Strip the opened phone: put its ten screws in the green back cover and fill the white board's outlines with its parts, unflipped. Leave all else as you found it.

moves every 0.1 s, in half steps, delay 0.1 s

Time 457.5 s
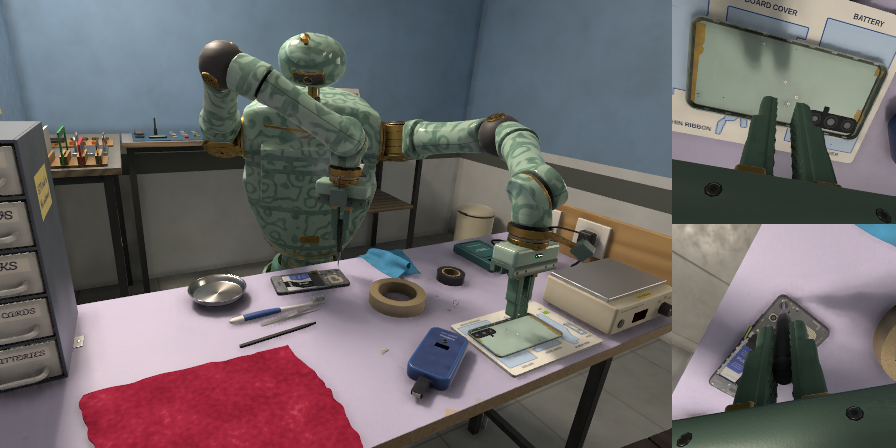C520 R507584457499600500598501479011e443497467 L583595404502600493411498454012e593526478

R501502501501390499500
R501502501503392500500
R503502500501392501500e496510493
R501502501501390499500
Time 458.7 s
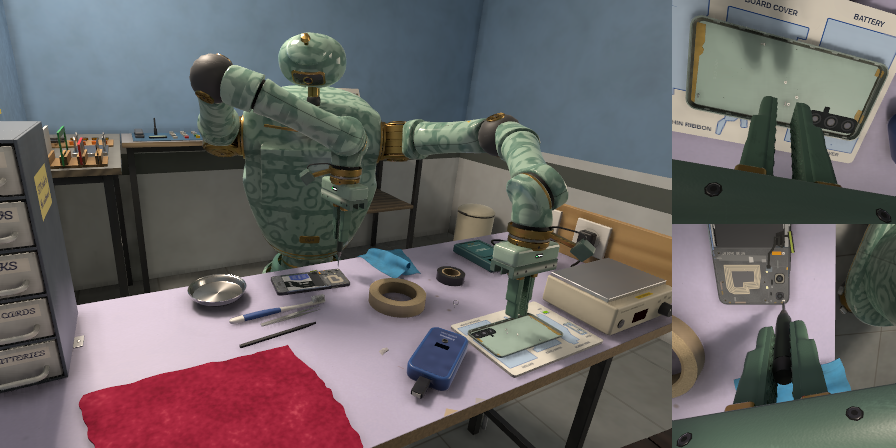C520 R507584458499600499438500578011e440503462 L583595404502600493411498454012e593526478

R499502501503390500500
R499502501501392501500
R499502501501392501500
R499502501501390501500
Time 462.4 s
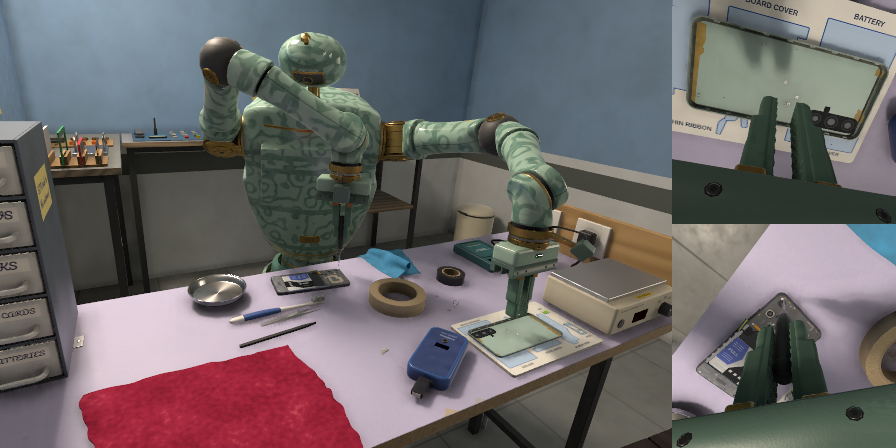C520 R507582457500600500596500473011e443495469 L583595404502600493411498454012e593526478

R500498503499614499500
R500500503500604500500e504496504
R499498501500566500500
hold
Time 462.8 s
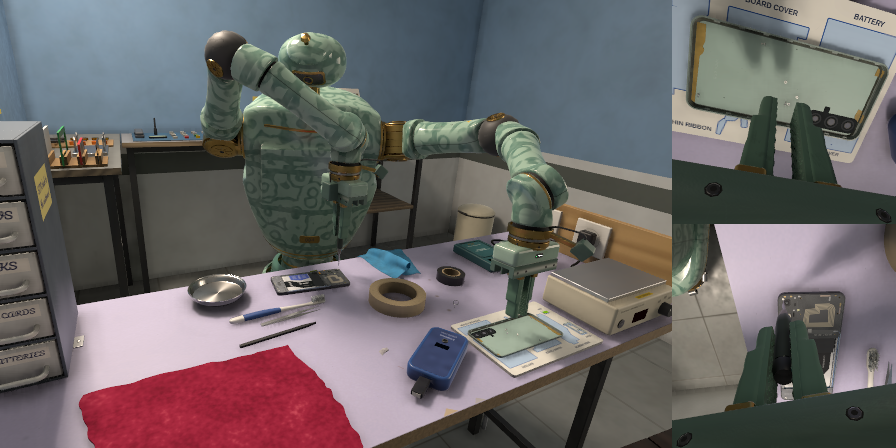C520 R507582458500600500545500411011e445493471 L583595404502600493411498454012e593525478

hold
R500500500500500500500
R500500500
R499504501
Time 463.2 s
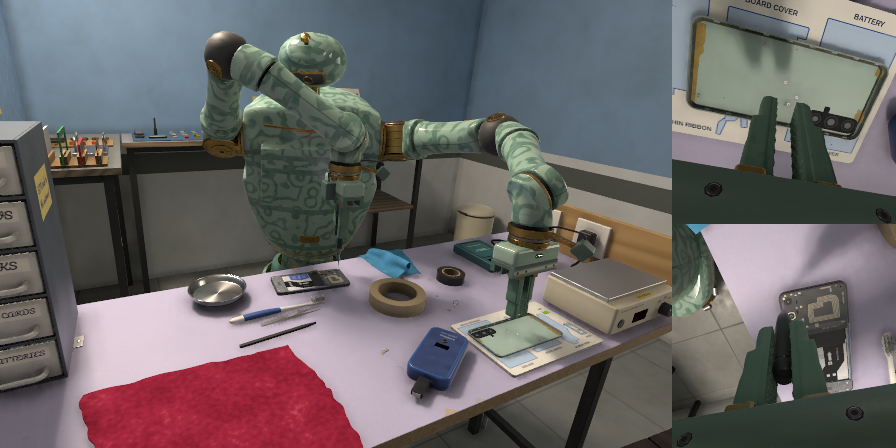C520 R507582457500600500535500406011e445493471 L583595404502600493411498454012e593525478

R498508504
R499510501
R500506500
hold
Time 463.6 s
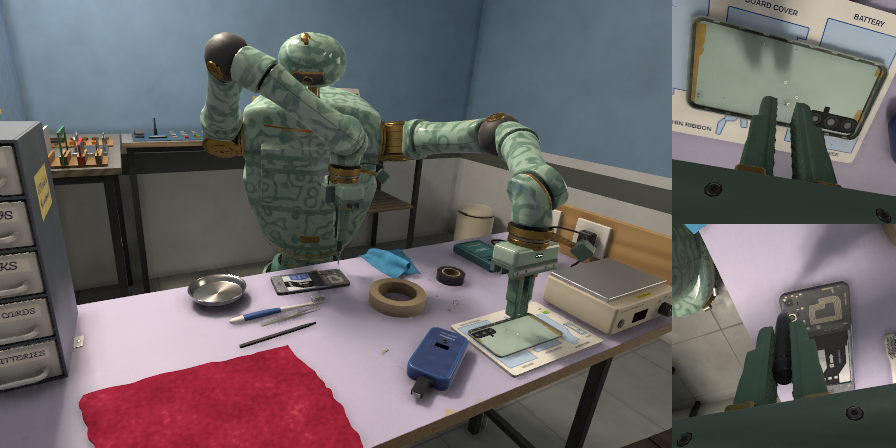C520 R507584458500600500535500406011e445493471 L583595404502600493411498454012e593525478

hold
R500498500
R500496500
hold
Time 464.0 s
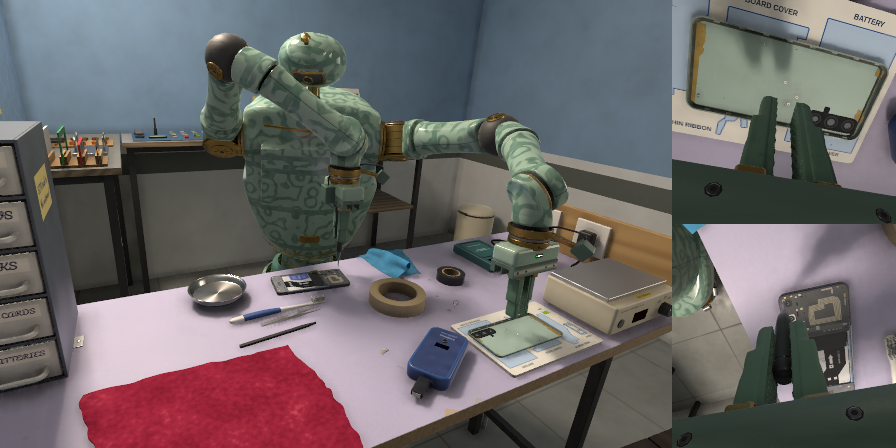C520 R507584457500600500535500406011e445493471 L583595404502600493411498454012e593525478

hold
R501500501
R500504500
R499502501
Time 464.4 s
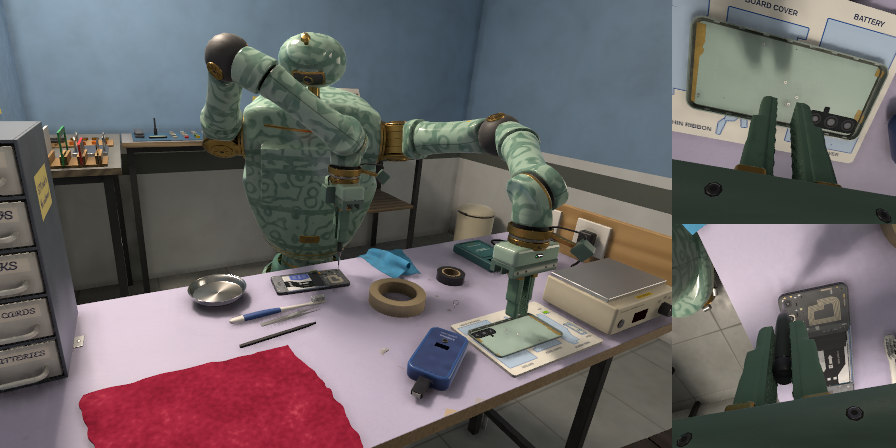C520 R507584457500600500535500406011e445493471 L583595404502600493411498454012e593525478

R499502501
hold
hold
R499500501
R499496501
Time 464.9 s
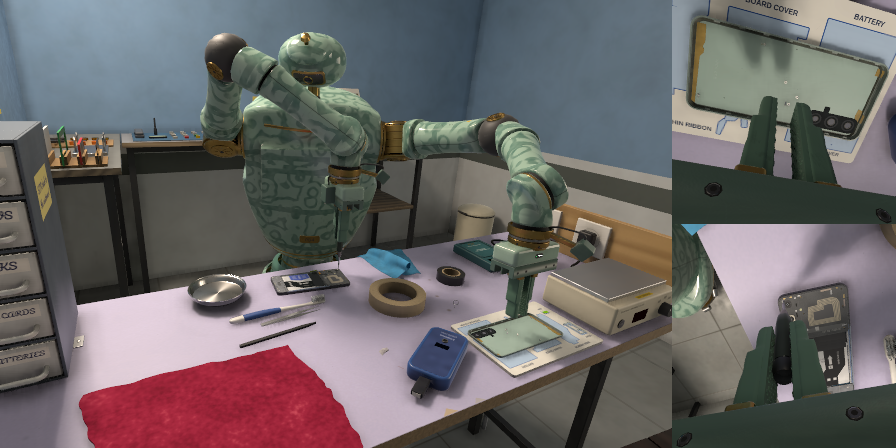C520 R507584457500600500535500406011e445493471 L583595404502600493411498454012e593525478

hold
R499498501
R500502503
R500504503
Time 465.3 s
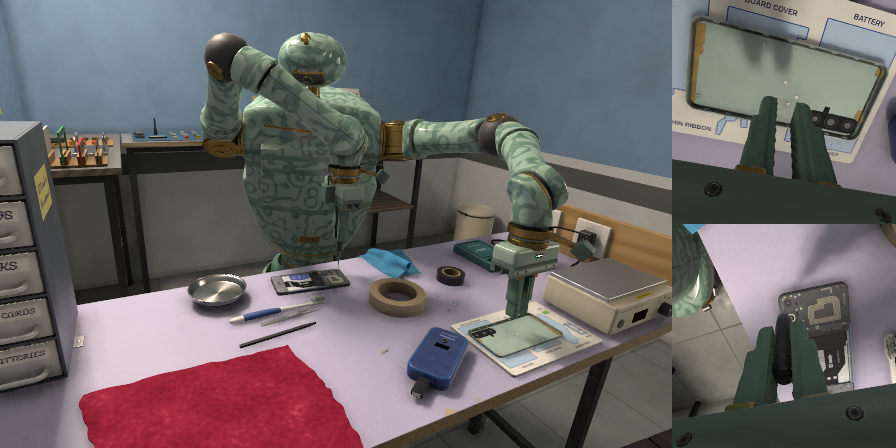C520 R507584457500600500535500406011e445493471 L583595404502600493411498454012e593525478

hold
hold
R500502500500484500500
R500502500500464500500
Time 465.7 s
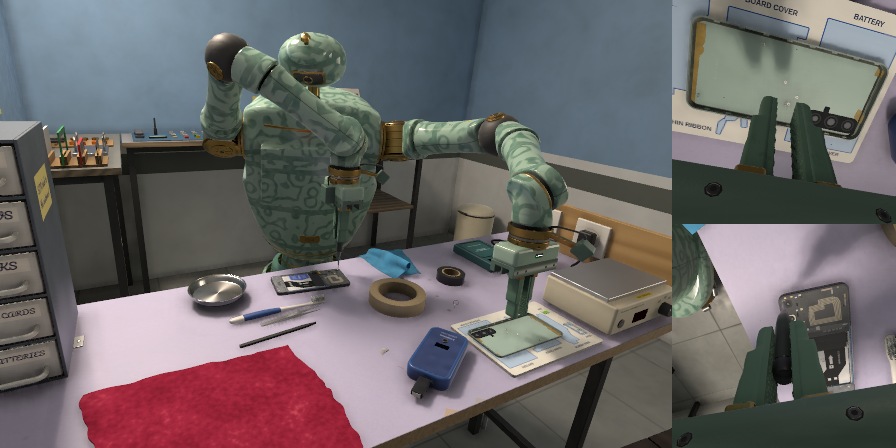C520 R507584457500600500535500406011e445493471 L583595404502600493411498454012e593525478

R500502500500444500500
R500502500500426500500
R500502500501410501500
R500502500501400501500
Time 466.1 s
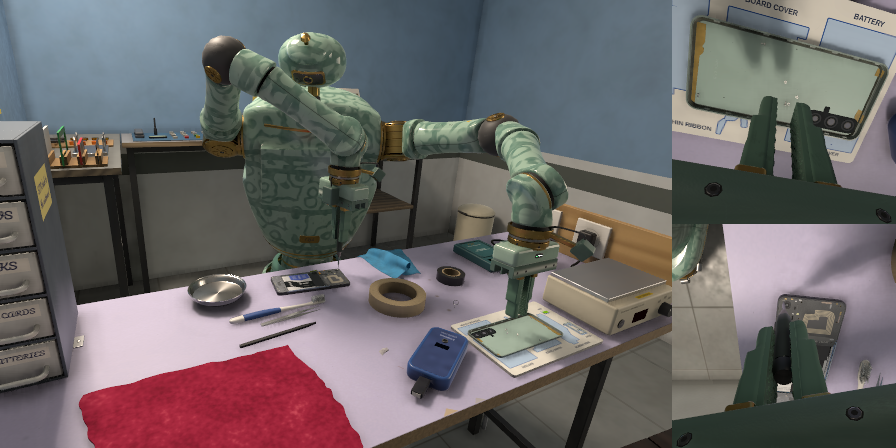C520 R507584457500600500569500427011e444495469 L583595404502600493411498454012e593526478

R501502501500396500500
R501502501501394499500
R503502500503394500500
R503502500501394501500
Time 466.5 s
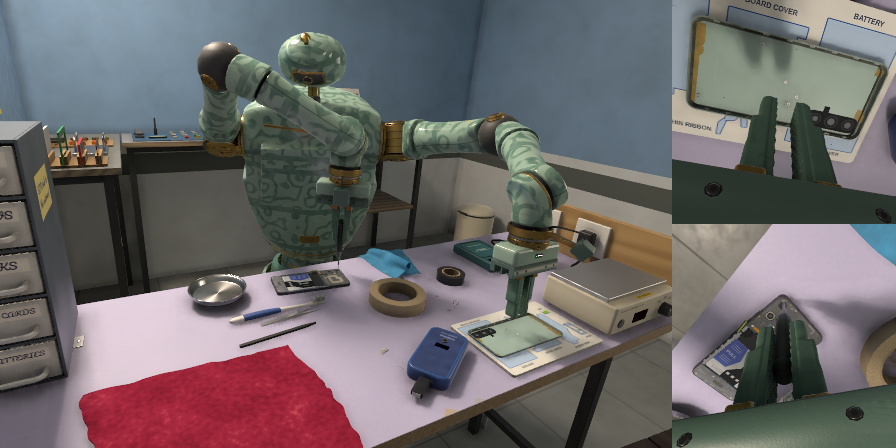C520 R507584457500600500600500496011e442498466 L583595404502600493411498454012e593525478

R501502501500394500500
R500502503501394499500
R500500503501394499500
R500500503501394501500
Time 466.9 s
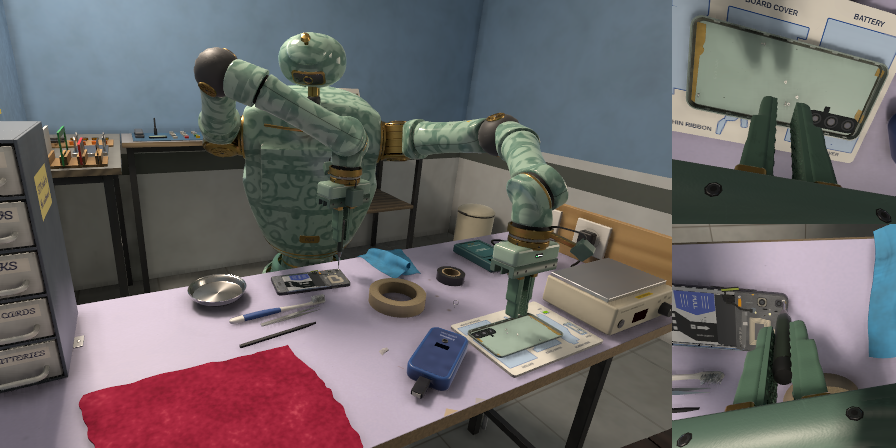C520 R507584457500600500573500568011e441501464 L583595404502600493411498454012e593525478

R500500503501394501500
R500500503501396501500
R500500503503396500500
R500500503503396500500e494504497
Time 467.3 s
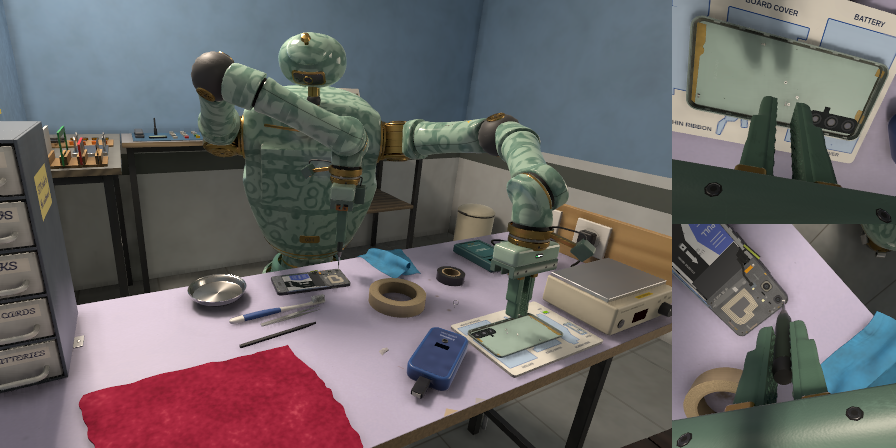C520 R507584457500600500502500600011e440503463 L583595404502600493411498454012e593525478

R500500503500394500500
R499500501500396500500
R499500501501396501500
R499500501501396501500
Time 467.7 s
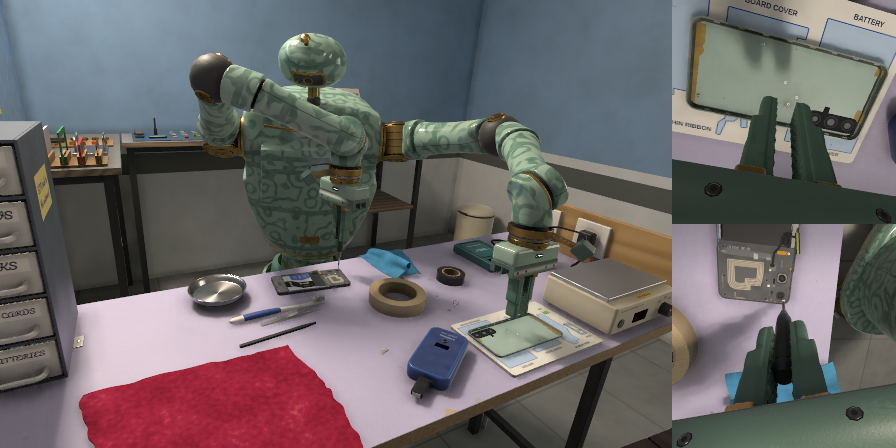C520 R507584458500600500430500572011e440504462 L583595404502600493411498454012e593526478

R499500501501396501500
R499500501501396501500
R497500500501394501500
R497500500501396501500
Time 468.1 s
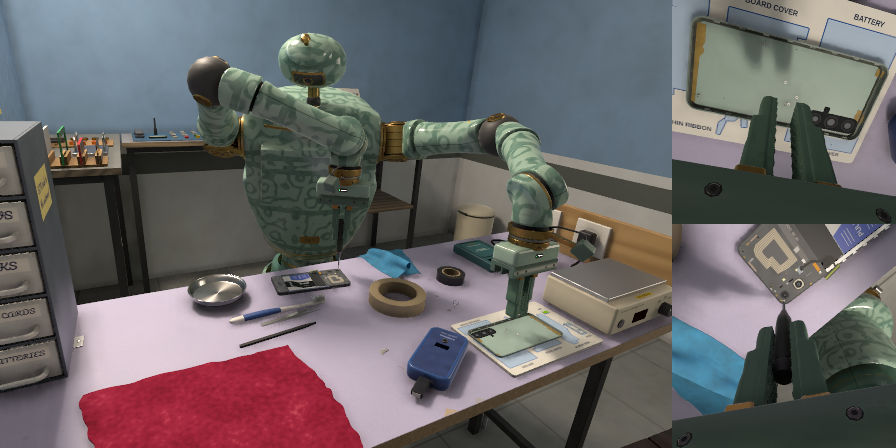C520 R507584458500600500400500501011e439505461 L583595404502600493411498454012e593526478

R497500500501396501500
R499500501500402503500
R499500501499438501500
hold
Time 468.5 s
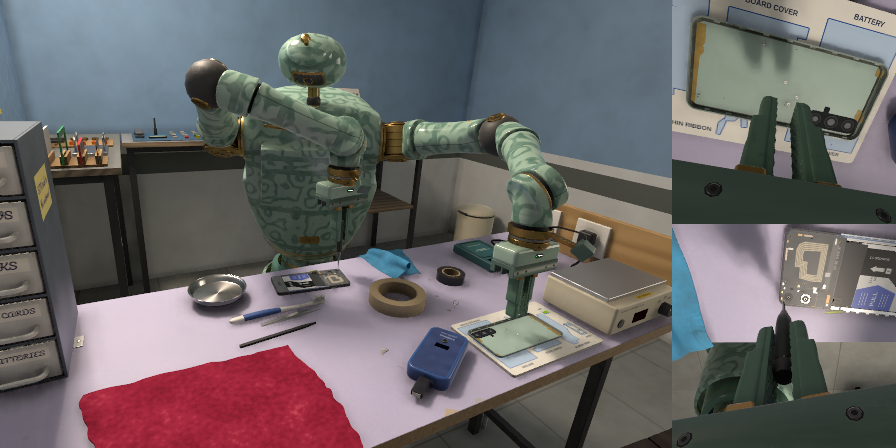C520 R506584457500600500428500431011e438506461 L583595404502600493411498454012e593526478

hold
hold
R500498500
hold
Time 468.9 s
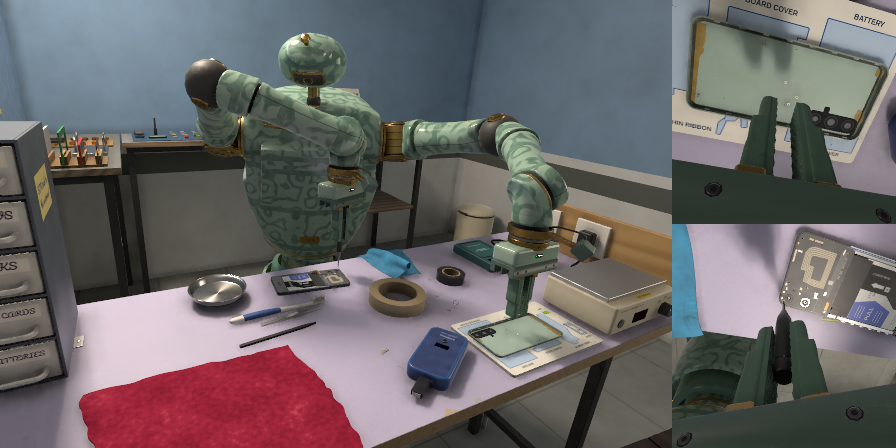C520 R506584457500600500435500424011e438506461 L583595404502600493411498454012e593526478

R500498500500500500500
R499496501
hold
R500496503
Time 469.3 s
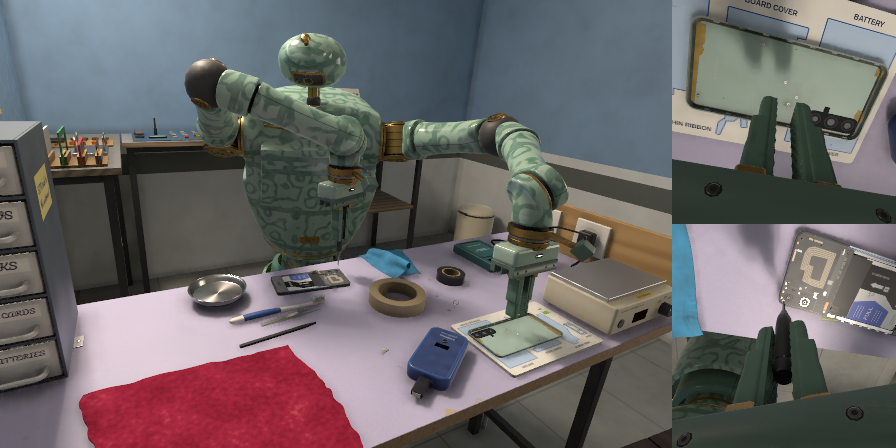C520 R506584457500600500435500424011e438506461 L583595404502600493411498454012e593526478

R501496501
R500496500
R499496501
R499494501
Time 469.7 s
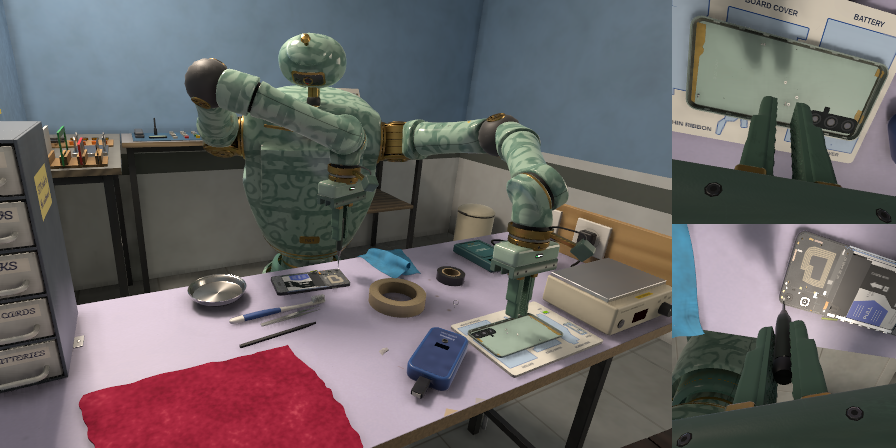C520 R506583457500600500435500424011e438506461 L583595404502600493411498454012e593526478

R501492501e503490506
R501490501
R499490501
R499488501
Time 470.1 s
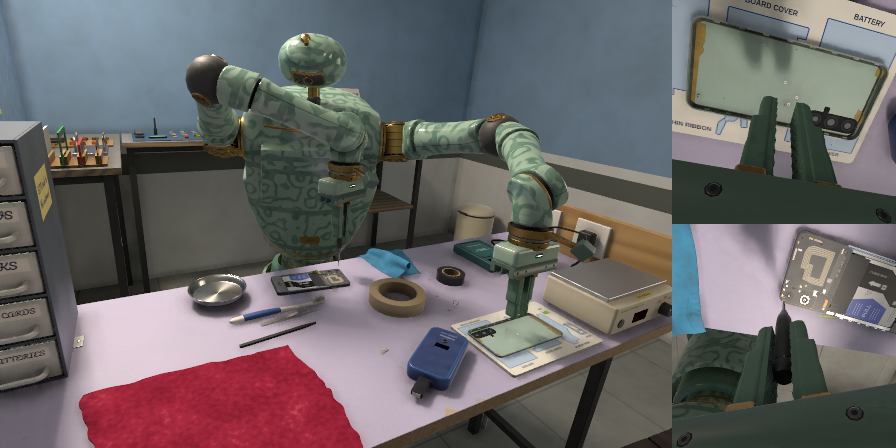C520 R507581457500600500435500424011e438504462 L583595404502600493411498454012e593526478

R499488501
R500488500
R500490500
R501492501
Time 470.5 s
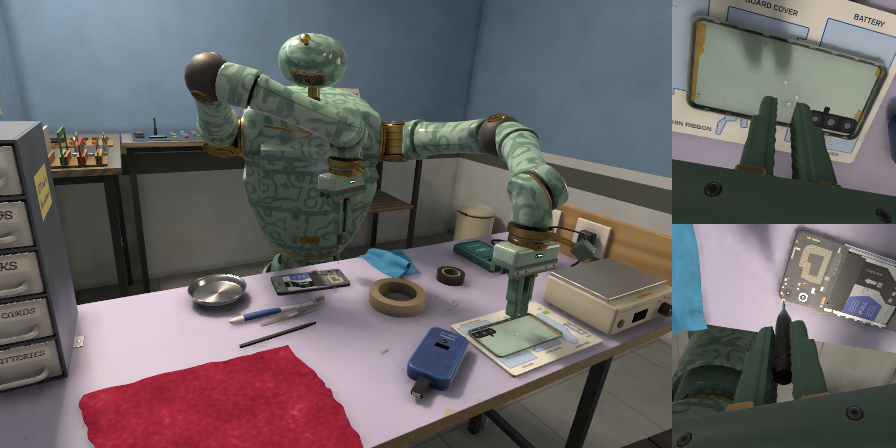C520 R506579457500600500435500424011e438503462 L583595404502600493411498454012e593526478

R500494503
hold
hold
hold
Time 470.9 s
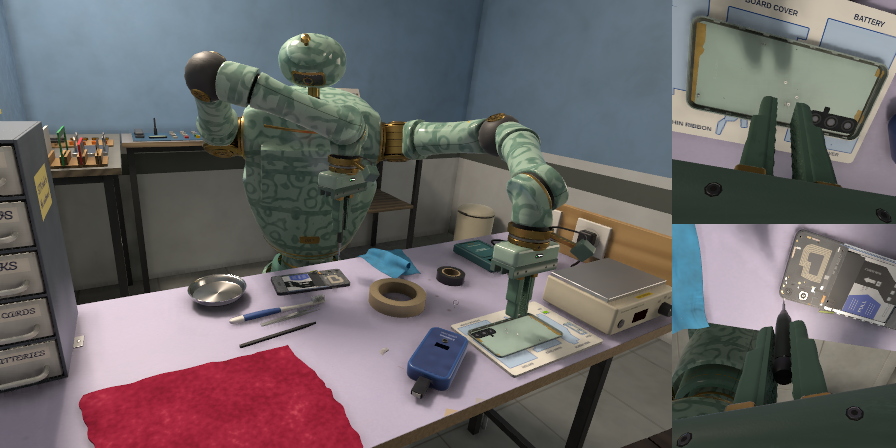C520 R506578457500600500435500424011e437503463 L583595404502600493411498454012e593526478

R497512500500492500500
R496524501500486500500
R497518500500490500500
hold
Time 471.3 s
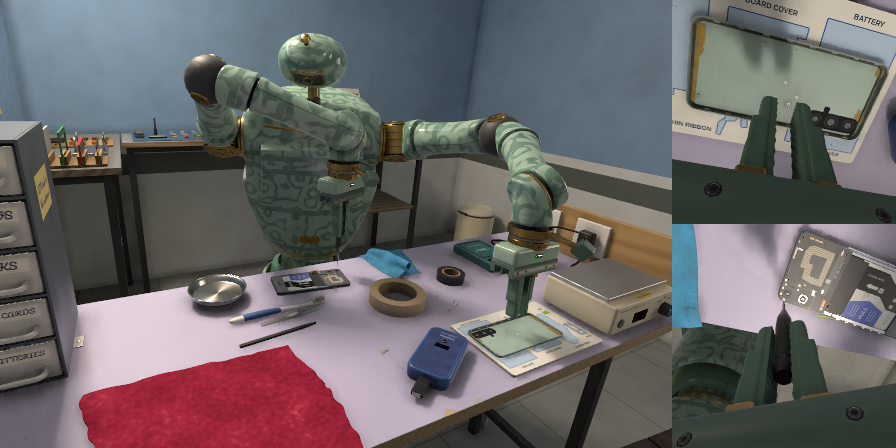C520 R506582457500600500439500420011e437504462 L583595404502600493411498454012e593526478

hold
hold
hold
R500504503
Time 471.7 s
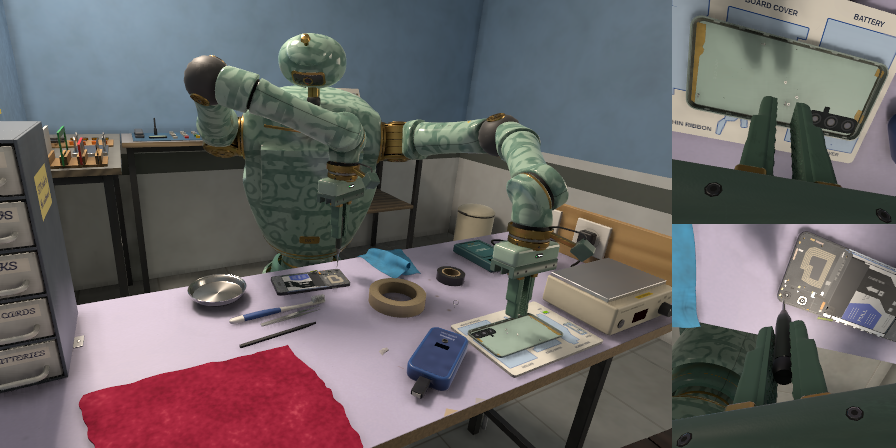C520 R506582457500600500440500420011e437505461 L583595404502600493411498454012e593526478

R501508501
R501508501
R501506501
hold
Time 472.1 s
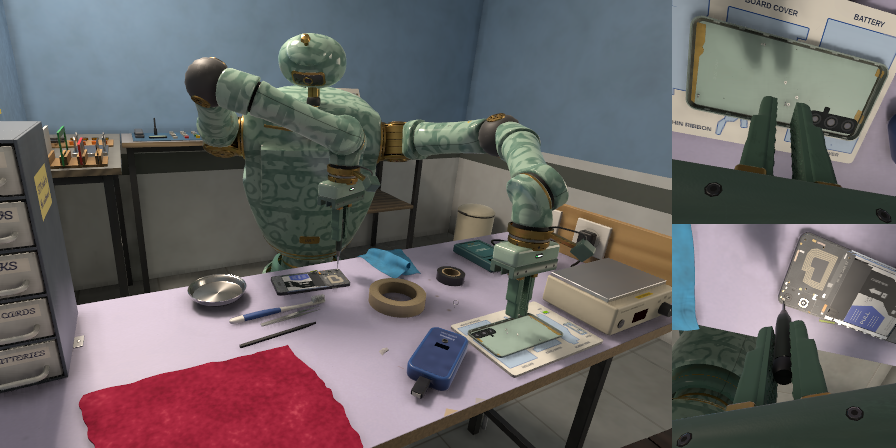C520 R506584457500600500440500420011e438505461 L583595404502600493411498454012e593526478

R500502503
R501502504
hold
hold
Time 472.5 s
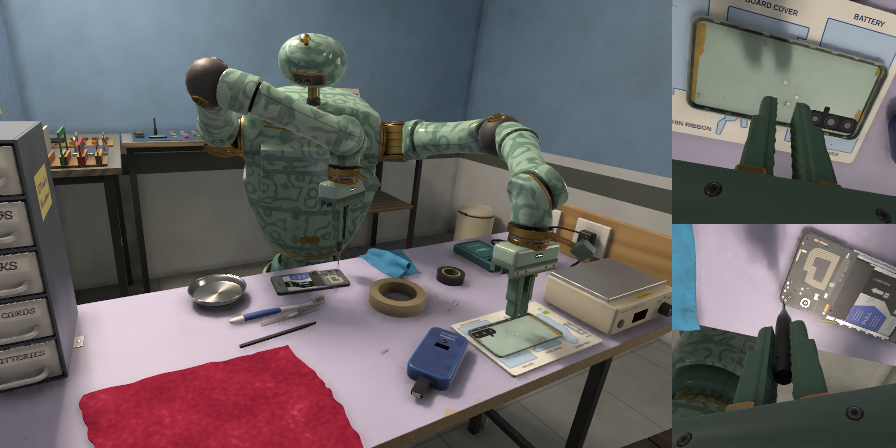C520 R507584458500600500440500420011e438505461 L583595404502600493411498454012e593526478

hold
hold
R501496501
R500494500
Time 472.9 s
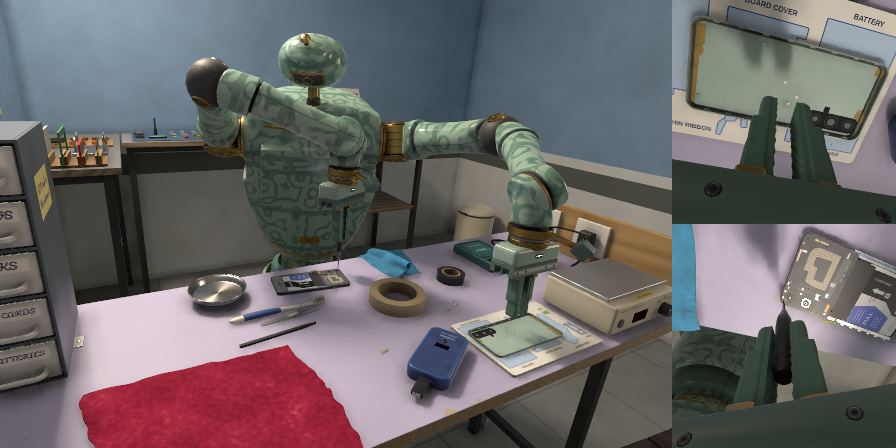C520 R506584458500600500440500420011e438506461 L583595404502600493411498454012e593526478

R499494501
R499494501
R500492503
R501488501
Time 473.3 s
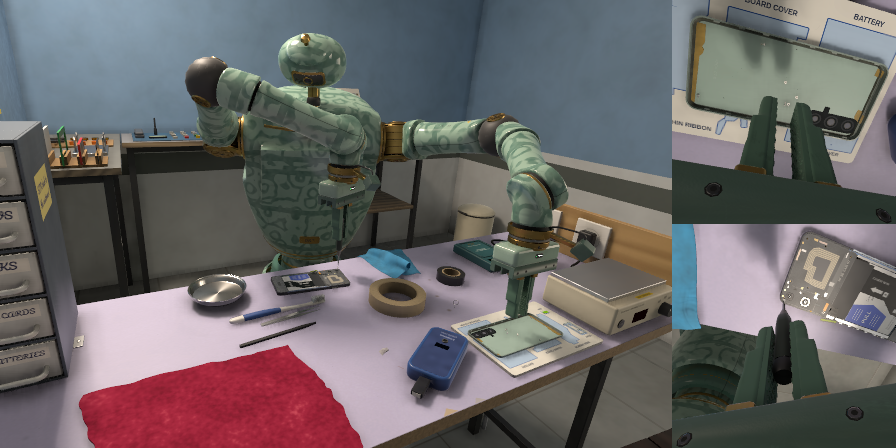C520 R506583458500600500440500420011e438505461 L583595404502600493411498454012e593526478

R500488500
R499486501
R499486501
R500488500
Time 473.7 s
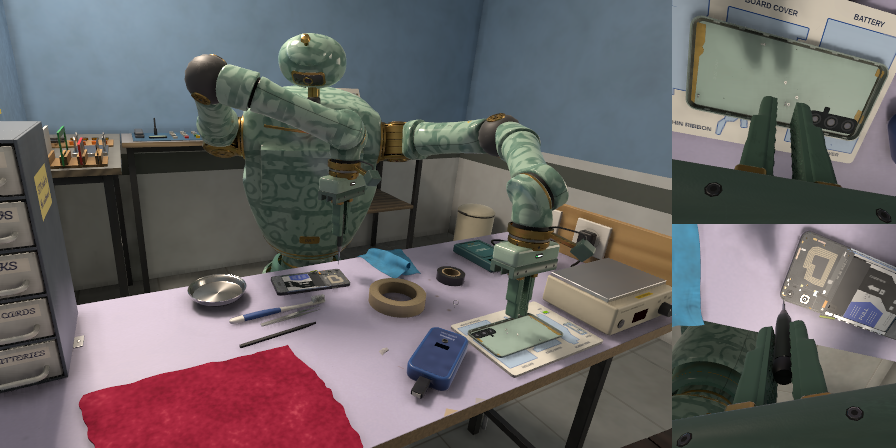C520 R506580458500600500440500420011e438504462 L583595404502600493411498454012e593526478

R500490500
hold
R500496503
hold
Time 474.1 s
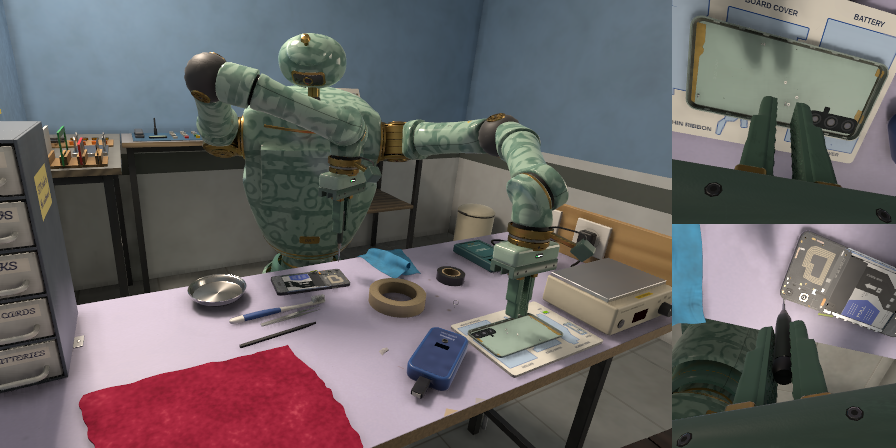C520 R506579458500600500440500420011e438503462 L583595404502600493411498454012e593526478

hold
R497512500
R494522497
R496516498
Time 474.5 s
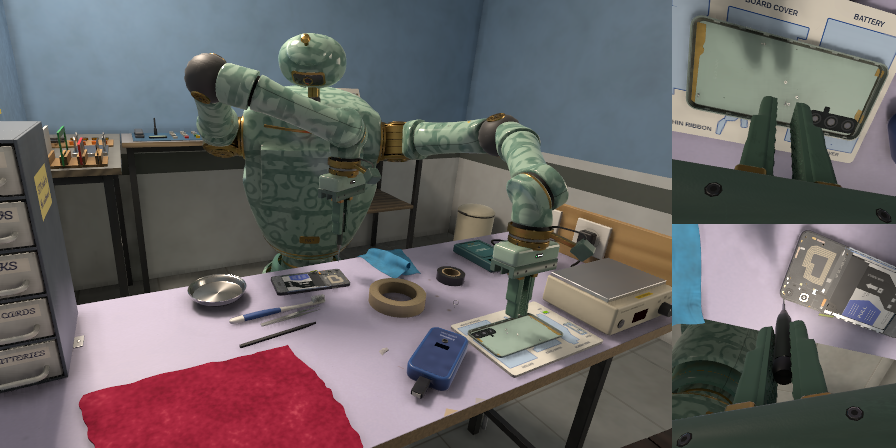C520 R506581458500600500440500420011e438504462 L583595404502600493411498454012e593526478

hold
hold
hold
R500504500
R500508500
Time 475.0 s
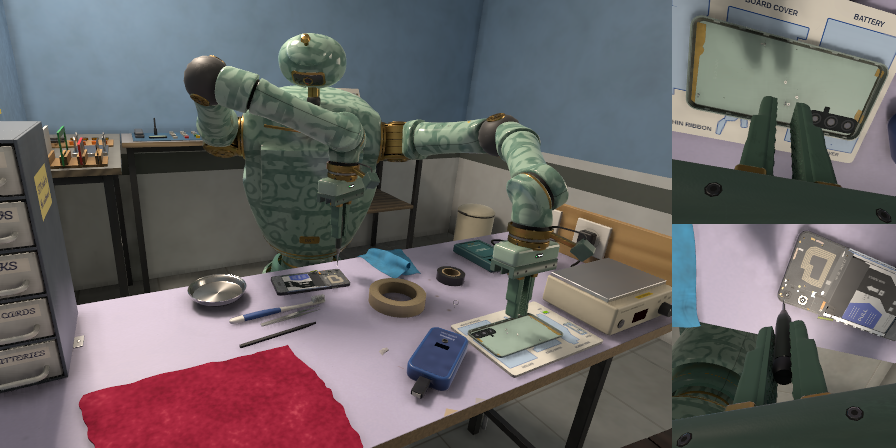C520 R506582457500600500440500420011e437505461 L583595404502600493411498454012e593526478

R501508501
R500506503
R500502503
R501500501
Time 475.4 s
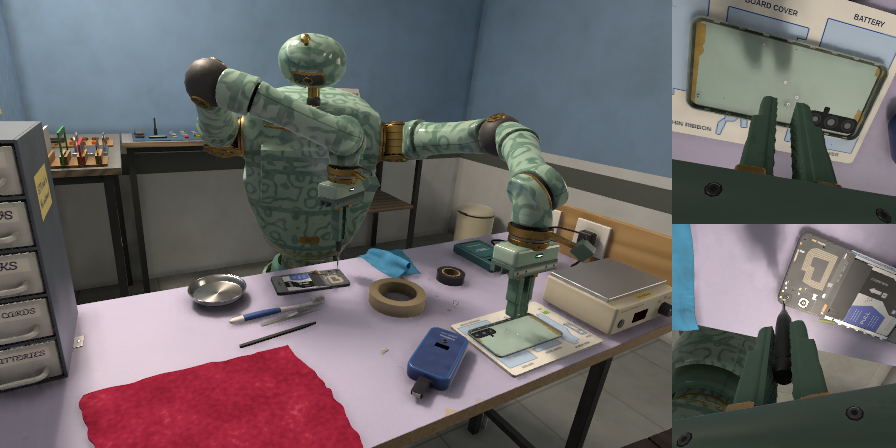C520 R506584457500600500440500420011e438506461 L583595404502600493411498454012e593526478

R503500503
hold
R500498503
hold
